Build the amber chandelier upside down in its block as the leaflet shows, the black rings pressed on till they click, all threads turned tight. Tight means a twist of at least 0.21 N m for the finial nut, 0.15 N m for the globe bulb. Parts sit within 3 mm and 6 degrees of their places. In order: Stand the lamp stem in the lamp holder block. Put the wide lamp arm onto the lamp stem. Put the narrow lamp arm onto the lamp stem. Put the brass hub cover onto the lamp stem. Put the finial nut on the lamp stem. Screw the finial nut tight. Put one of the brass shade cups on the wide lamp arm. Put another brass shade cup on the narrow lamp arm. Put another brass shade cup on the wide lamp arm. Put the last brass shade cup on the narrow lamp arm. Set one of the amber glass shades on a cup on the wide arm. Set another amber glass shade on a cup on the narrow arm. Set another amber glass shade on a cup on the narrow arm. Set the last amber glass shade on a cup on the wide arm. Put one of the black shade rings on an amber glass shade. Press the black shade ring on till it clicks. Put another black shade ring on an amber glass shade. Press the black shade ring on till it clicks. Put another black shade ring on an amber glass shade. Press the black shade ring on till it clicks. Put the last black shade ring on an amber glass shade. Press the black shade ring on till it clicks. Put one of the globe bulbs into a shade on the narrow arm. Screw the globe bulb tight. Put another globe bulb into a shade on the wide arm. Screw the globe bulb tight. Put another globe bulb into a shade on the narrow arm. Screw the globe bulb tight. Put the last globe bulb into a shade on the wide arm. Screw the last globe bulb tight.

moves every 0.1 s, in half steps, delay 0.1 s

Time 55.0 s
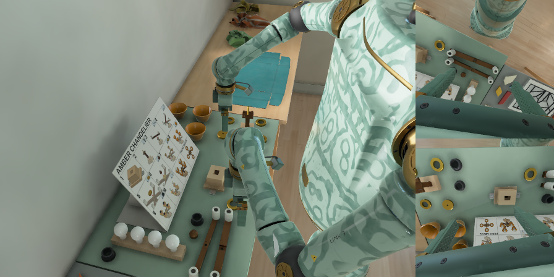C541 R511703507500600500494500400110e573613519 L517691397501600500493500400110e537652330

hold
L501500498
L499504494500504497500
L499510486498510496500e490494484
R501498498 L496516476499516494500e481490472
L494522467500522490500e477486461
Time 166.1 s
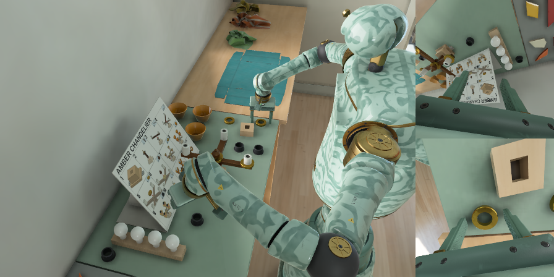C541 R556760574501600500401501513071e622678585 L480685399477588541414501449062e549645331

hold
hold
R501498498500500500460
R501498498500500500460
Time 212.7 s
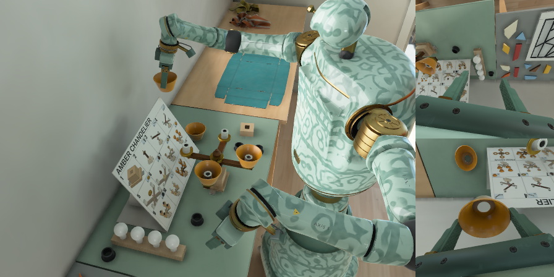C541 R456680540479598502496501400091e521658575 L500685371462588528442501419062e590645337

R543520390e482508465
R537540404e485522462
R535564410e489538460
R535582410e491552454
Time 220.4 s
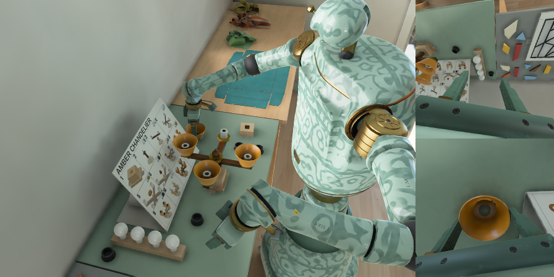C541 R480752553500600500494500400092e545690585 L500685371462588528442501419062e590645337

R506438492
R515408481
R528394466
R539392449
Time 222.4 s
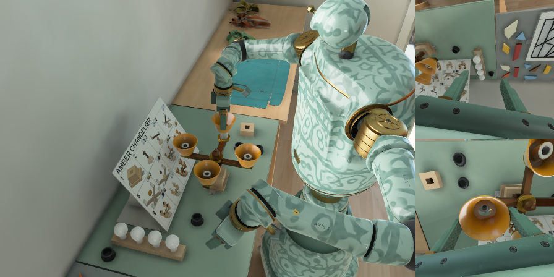C541 R509709514499600500495500400092e529671582 L500685371462588528442501419062e590645337

R503510500
R502512501
R500512500
R500510500
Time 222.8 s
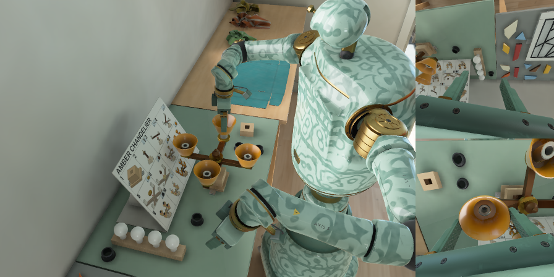C541 R510712514499600500495500400092e530673582 L500685371462588528442501419062e590645337

R500510500
R503510500
R503510500
R500510500
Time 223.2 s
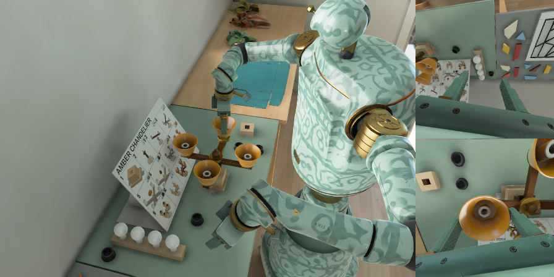C541 R510714514499600500495500400092e531674581 L500685371462588528442501419062e590645337

R500510500
R502510501
R502512501
R500512500
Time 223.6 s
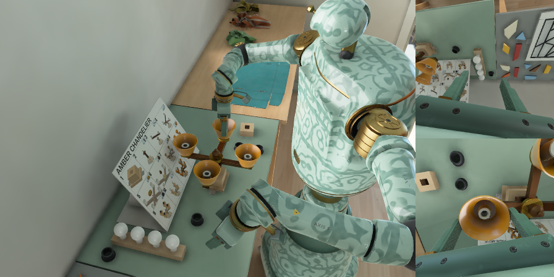C541 R510717514499600500495500400092e532676581 L500685371462588528442501419062e590645337

R501510498
R500508500500500500514
hold
hold
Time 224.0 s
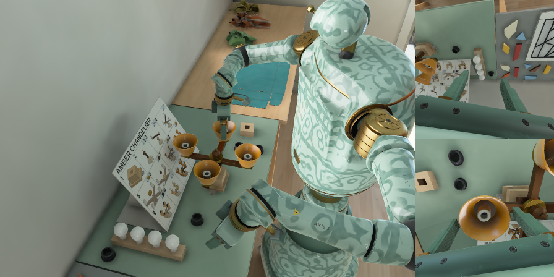C541 R510719514499600500495500400106e532678581 L500685371462588528442501419062e590645337

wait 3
R503474500
R503450500e484468500
R500444500e483464499
R500452500e486468499
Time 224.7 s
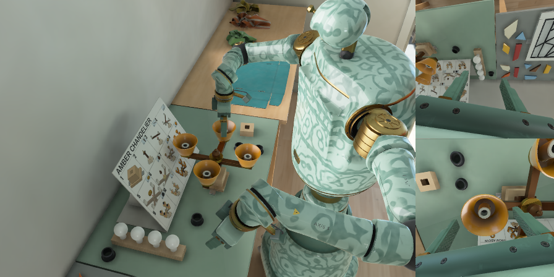C541 R510714514499600500495500400106e531674582 L500685371462588528442501419062e590645337

R502472501
R502490501
hold
hold
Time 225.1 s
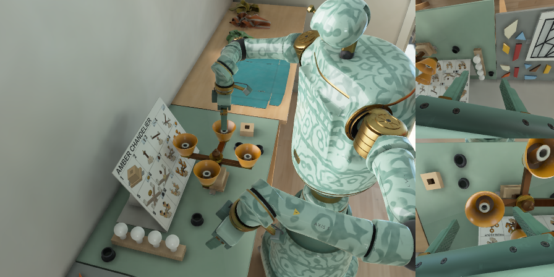C541 R510707514499600500495500400106e529670582 L500685371462588528442501419062e590645337

B500501498
B500504491
B499509482
B499514472
B499519463
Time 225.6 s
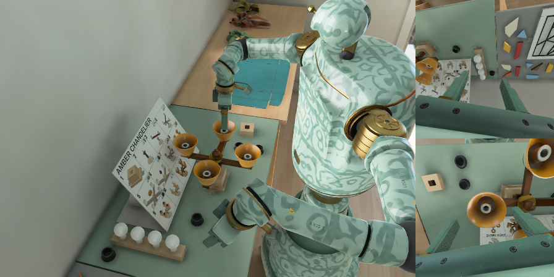C541 R511708515499600500492500400106e532670582 L498685373463588529440501420062e587645336

B499523454
B498527446
B498530439
B499534433
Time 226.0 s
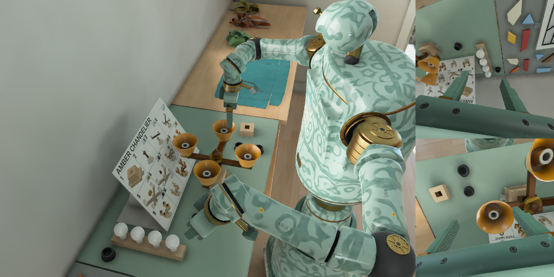C541 R519708518499600500479500402106e548670582 L487685379467588534430501429062e571645330

B499536428
B499539423
B499540419
B499541418
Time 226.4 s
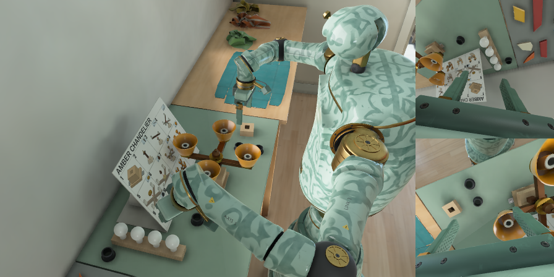C541 R531708521499600500459500409106e574670577 L471685391475588540416501445062e542645327

B499541417
B499541418
B499540419
B499539422
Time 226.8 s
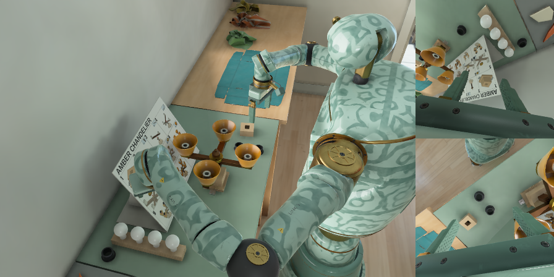C541 R546707521499600500438500421106e601670565 L456685410485588545406501467062e510645330

B499537426
B499535431
B498532437
B498528444
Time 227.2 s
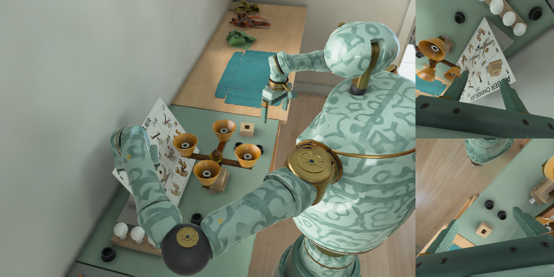C541 R559707518499600500422500437106e623670549 L447685430496588547401501489062e482645340

B499524451
B499520460
B499515469
B499511478
